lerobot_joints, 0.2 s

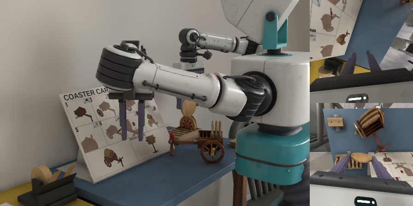R joints 105 32 -87 96 -76 99 -105, 452 -125 175, 0 0 -100, 16 99 0, 80. L joints 119 56 -106 115 -72 91 -3, 400 250 148, 0 0 -100, -86 -51 0, 40. Torso joints 283. Camera -361 1077 492, 62 -76 -21, -78 -63 -1
{"right_j1.pos": 104.8, "right_j2.pos": 31.9, "right_j3.pos": -86.5, "right_j4.pos": 96.4, "right_j5.pos": -76.0, "right_j6.pos": 99.4, "right_j7.pos": -104.9, "right_grip.pos": 62, "left_j1.pos": 119.3, "left_j2.pos": 56.4, "left_j3.pos": -106.2, "left_j4.pos": 114.6, "left_j5.pos": -72.1, "left_j6.pos": 91.1, "left_j7.pos": -3.4, "left_grip.pos": 31, "t1.pos": 283.0}

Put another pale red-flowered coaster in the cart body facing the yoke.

{"right_j1.pos": 106.5, "right_j2.pos": 31.4, "right_j3.pos": -84.3, "right_j4.pos": 106.0, "right_j5.pos": -72.2, "right_j6.pos": 99.3, "right_j7.pos": -115.1, "right_grip.pos": 52, "left_j1.pos": 119.3, "left_j2.pos": 56.5, "left_j3.pos": -106.2, "left_j4.pos": 114.5, "left_j5.pos": -72.1, "left_j6.pos": 91.1, "left_j7.pos": -3.5, "left_grip.pos": 31, "t1.pos": 282.4}
